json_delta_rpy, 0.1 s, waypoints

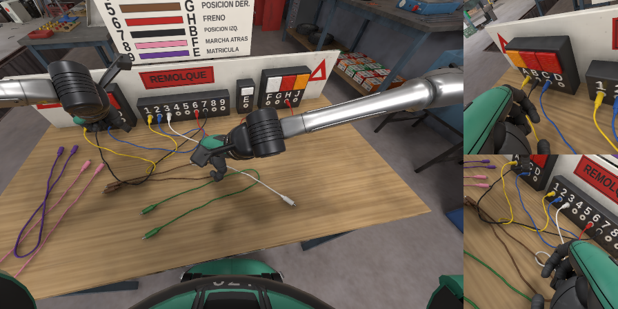R 360 61 83, -14 21 -97, 82 58 0, 13, tips 17 27 107, 17 66 108, 7 44 74, -10 40 66, -21 39 59. L 481 318 126, 23 -8 -97, -48 -88 -5, 13, tips 17 -27 106, 17 -67 107, 6 -44 74, -10 -40 64, -21 -39 59. Base. Head 0 46. Camera 128 1 452, 61 0 -79, 0 -100 0

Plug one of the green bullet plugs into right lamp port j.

{"right": {"position": {"x": -25.0, "y": 87.5, "z": -16.2}, "rotation": {"roll": 0.5, "pitch": 0.3, "yaw": -1.2}, "grip": 0.13, "thumb": {"thumb_x": 0.0, "thumb_y": 0.1, "thumb_z": 0.1}, "index": {"index_x": -0.1, "index_y": -0.1, "index_z": -0.1}, "middle": {"middle_x": 0.0, "middle_y": 0.0, "middle_z": 0.1}, "ring": {"ring_x": -0.1, "ring_y": 1.1, "ring_z": -1.4}, "little": {"little_x": -0.5, "little_y": 0.1, "little_z": -1.0}}, "left": {"position": {"x": -36.5, "y": 30.6, "z": 10.2}, "rotation": {"roll": -2.4, "pitch": 1.1, "yaw": -10.9}, "grip": 0.13, "thumb": {"thumb_x": -0.8, "thumb_y": -0.4, "thumb_z": 0.3}, "index": {"index_x": -0.4, "index_y": 0.1, "index_z": -0.1}, "middle": {"middle_x": 0.0, "middle_y": -0.1, "middle_z": 0.2}, "ring": {"ring_x": 0.0, "ring_y": -0.1, "ring_z": 1.0}, "little": {"little_x": -0.1, "little_y": -0.3, "little_z": 0.5}}, "base": {"forward": -0.1, "left": -0.2, "turn_left": 0.0}, "head": {"pan": 0.3, "tilt": -0.4}}
